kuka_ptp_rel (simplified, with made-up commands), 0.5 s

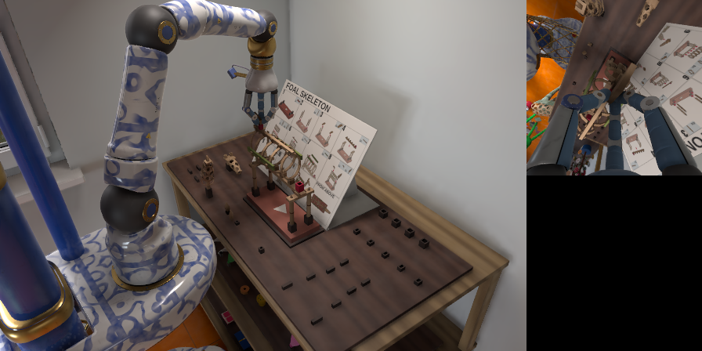R joints -27 23 -15 86 9 75 17, 504 138 297, -7 3 -100, 99 -11 -8, 3, tips 0 -14 146, 6 5 144, -5 4 145. Torso joints 509. Base. Camera -118 -703 833, 48 66 -57, 78 -62 -6

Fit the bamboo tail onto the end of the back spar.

PTP_REL {A1 -0.01, A2 -0.22, A3 -0.02, A4 -0.46, A5 -0.08, A6 0.65, A7 0.09}
GRIP(0.0)
SET_thumb({thumb_x 0.0, thumb_y -15.8, thumb_z 9.2})
SET_index({index_x 14.8, index_y 9.0, index_z 11.4})
SET_middle({middle_x -15.1, middle_y 10.3, middle_z 11.5})
